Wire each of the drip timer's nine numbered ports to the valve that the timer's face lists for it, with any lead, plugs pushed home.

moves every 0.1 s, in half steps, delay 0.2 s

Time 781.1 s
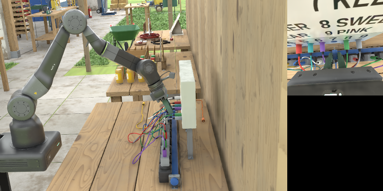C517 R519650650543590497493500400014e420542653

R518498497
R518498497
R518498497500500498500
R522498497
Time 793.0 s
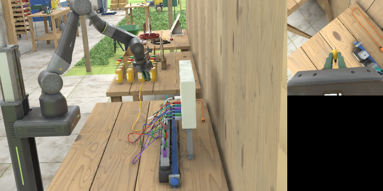C517 R493645777523593530575503434015e408530748

R533466386498540498500
R532468390498540498500
R530472394498540498500
R528488398498540496500
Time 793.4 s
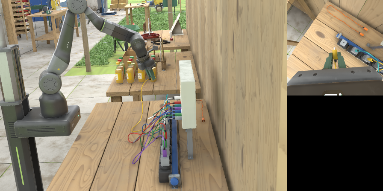C517 R501638752532593521551502414015e407529739

R528504400498540496500
R528522398500540496500
R530532396500540494500
R527534410500538494500
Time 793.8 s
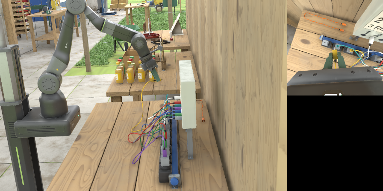C517 R507636730538592509523500403015e410530734

R526532432500532494500
R532536460500522496500
R537540482498514496500
R532532496
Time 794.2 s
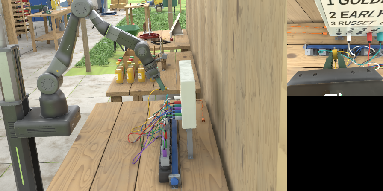C517 R514644712542591499497501400015e419535730

R520520501
hold
hold
R498498500
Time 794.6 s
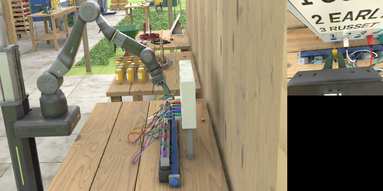C517 R520651711543590497493500400015e425539730

hold
hold
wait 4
R504498502
R508498502
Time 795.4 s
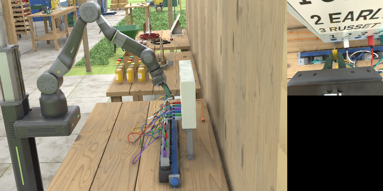C517 R520651710543590497493500400015e425539730

R514498499
R520498499502502500500
R520498499
R518498499500500500500
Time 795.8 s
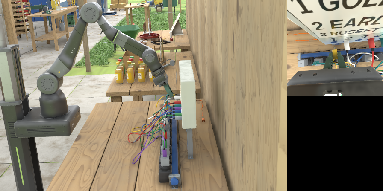C517 R524650711543590497493500400015e427540730

R518498499
R518498499
R520498499
R522498499
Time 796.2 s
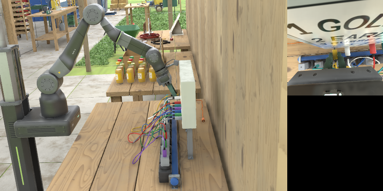C517 R527650710542591497493500400015e430543730

R524498499
R524498499
R520498499
hold
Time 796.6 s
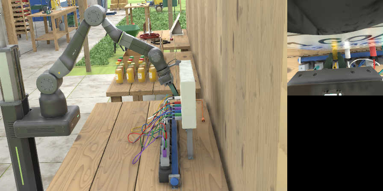C517 R529651710541591497493500400015e431544729

hold
R508498500
R496498500
R494498500
hold
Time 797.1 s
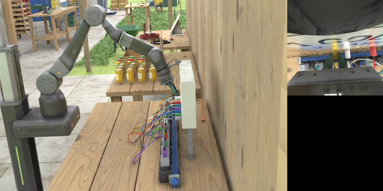C517 R529651710542591497493500400015e431543730

hold
hold
hold
R496498500500500500513
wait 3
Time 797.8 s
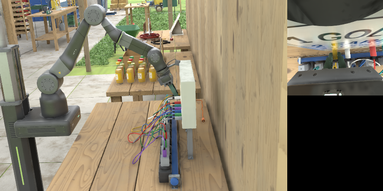C517 R529651710543590497493500400015e430543730

hold
hold
R498498500
hold
hold
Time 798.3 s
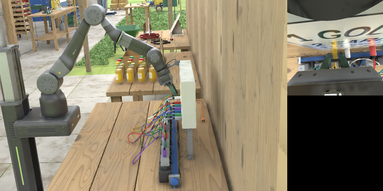C517 R528650710543590497493500400028e430543730

hold
R492488500
R484472501
R474450506500502502500
R467438514502506504500
R474464538504518508500
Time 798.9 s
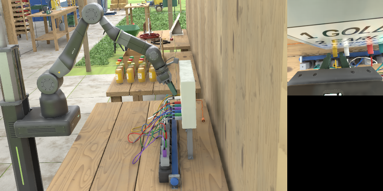C517 R525645711543590497492500400028e426539730

R488502563507532512500
R503526578507550518500
R513526577505564520500
R530510566499574516500
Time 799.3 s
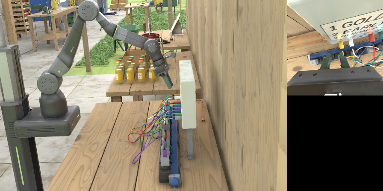C517 R522643722533594492469503405028e425539736

R545490555495578510500
R557480553490578505500
R561482550486578499505
R556498539482578493500
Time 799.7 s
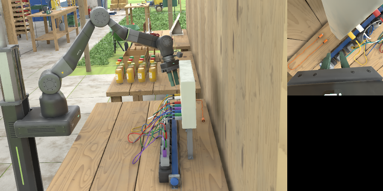C517 R532642736515596475422496437028e438552748

R549520523479574489500
R542550504481564487500
R537578488483550487500
R535592482489532491500
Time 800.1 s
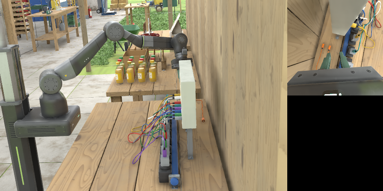C517 R544647742502590457401496487033e453574757

R535592482494514496500
R527576484498504498500
R517562489
R510554493
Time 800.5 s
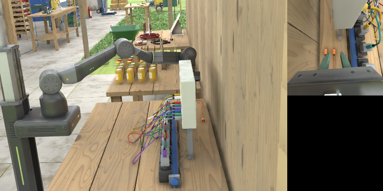C517 R551666739498587451400499503033e462597758

R504558498
R500546498
R498528498
R496512498
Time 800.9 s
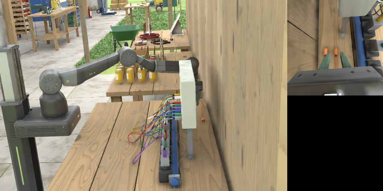C517 R553678738498587452400500503033e464606758

hold
hold
hold
hold
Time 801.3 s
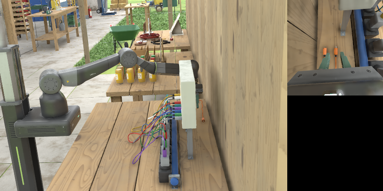C517 R553680738499588452400500502033e464606758

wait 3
R496506494
R495518490500498500500
R497536486500496500500
R497548482500494500500
R497548484
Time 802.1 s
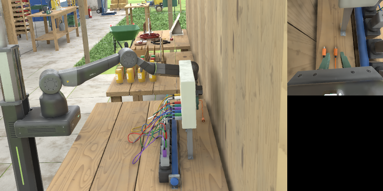C517 R552684736499587452400500501033e465607757

R497538490
R498532494
R496524496
R498514498
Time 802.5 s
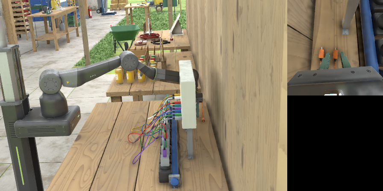C517 R552693734500587451400500499033e466612756

R498508500
hold
hold
R498496498500498498467
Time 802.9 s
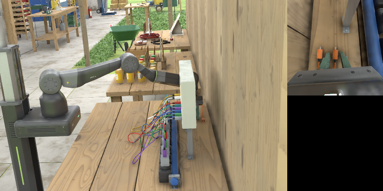C517 R552696734500587451400500499033e466613756

hold
hold
hold
hold
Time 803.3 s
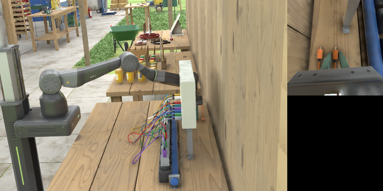C517 R552696734501587451400500499015e466612756

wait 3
R498492498
R498482498
R498454498
R496428498
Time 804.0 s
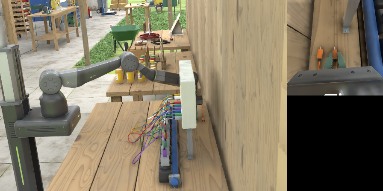C517 R552694734501587451400500498014e466611756

R496412500498494504500
R496410500496486508500
R494414500491472515500
R490422499485460521500
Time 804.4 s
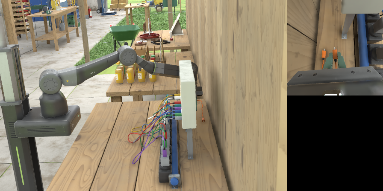C517 R552677734501587450400497493014e463600756

R486426503481450525500
R484424505480444529500
R482420505478440533500
R482420503476442535500
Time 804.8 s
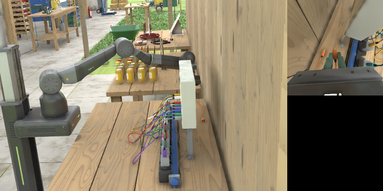C517 R550661735505580441411477460014e459588759

R482420505476442535500
R482420505476442537500
R482420505476444539500
R481424509476444539500
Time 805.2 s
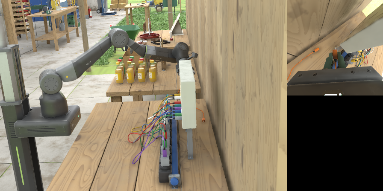C517 R546643736514571431446447434014e452575761

R475432514474444540500
R465438516472446542500
R453448523472446542500
R446458529473446544500
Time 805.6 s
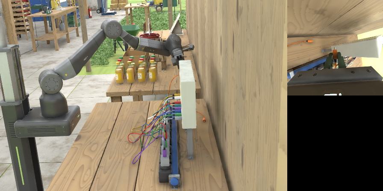C517 R541629739523563426495425435014e443563762

R442466531471446544500
R444474531469446544500
R452492527469448544500
R459514522469448544500
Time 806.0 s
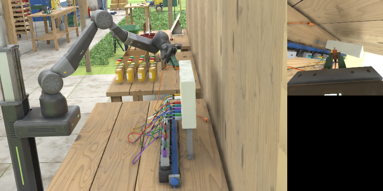C517 R529621746535555425544419461014e431550763

R469540518467448546500
R475558516465448546500
R479568513465448544500
R479570513465448544500
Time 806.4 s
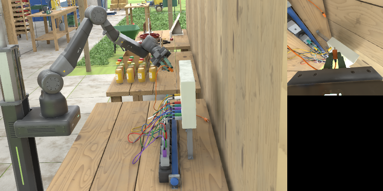C517 R522629751547550427577436505014e427547765

R479570511463450544500
R481566511462450542500
R485554509464452540500
R488546507468458534500
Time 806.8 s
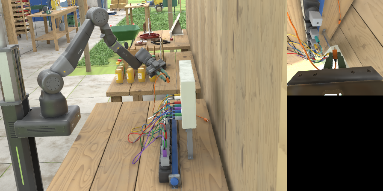C517 R518644754557548433582472550014e429550767

R494548504477470525500
R498554500487482515500
R498546498494492506500
R498530498
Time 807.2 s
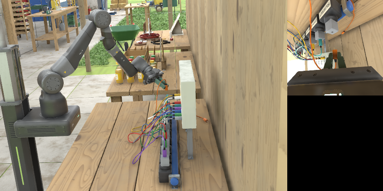C517 R517656756563548439570499571014e433554768

R496512500
hold
R498498498500500500500
hold
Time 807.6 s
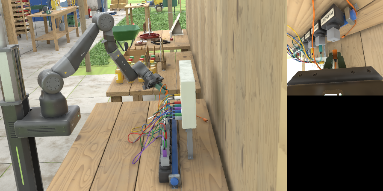C517 R517660756564548439569500572014e435556768

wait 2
R498502498
R498508498
R498514498
R498520498
